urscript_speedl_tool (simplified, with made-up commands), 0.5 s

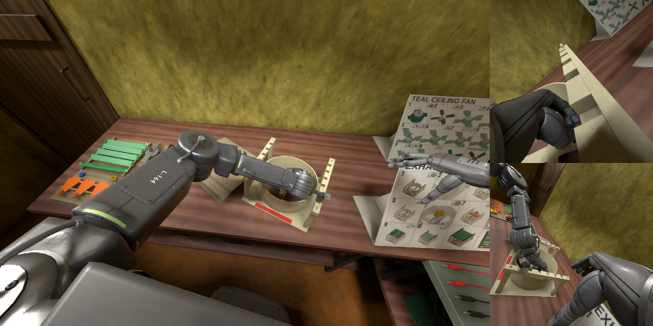R 387 335 234, -25 95 18, -45 -27 85, 81, tips 13 -10 103, 18 89 104, 3 90 105, -11 90 102, -24 88 86. L 230 572 361, 17 99 0, -35 6 -94, 8, tips 8 -27 104, 19 -45 104, 6 -49 104, -9 -36 47, -18 -35 43. Base. Head 14 49. Camera 1418, 0 75 66, 100 0 0

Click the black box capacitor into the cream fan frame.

right: speedl(in_tool([0.000, 0.000, 0.000, 0.00, 0.00, 0.00]), a=5)
right: rq_move(0)
right: set_thumb([0.000, 0.000, 0.000])
right: set_index([0.000, 0.000, 0.000])
right: set_middle([0.000, 0.000, 0.000])
right: set_ring([0.000, 0.000, 0.000])
right: set_little([0.000, 0.000, 0.000])
left: speedl(in_tool([0.000, -0.001, 0.002, 0.00, 0.00, 0.01]), a=5)
left: rq_move(255)
left: set_thumb([0.002, -0.001, -0.001])
left: set_index([0.000, 0.000, 0.000])
left: set_middle([0.000, 0.000, 0.000])
left: set_ring([0.000, 0.000, 0.000])
left: set_little([0.000, 0.000, 0.000])
set_base([0.000, 0.000, 0.000])
set_head([0.00, 0.00])
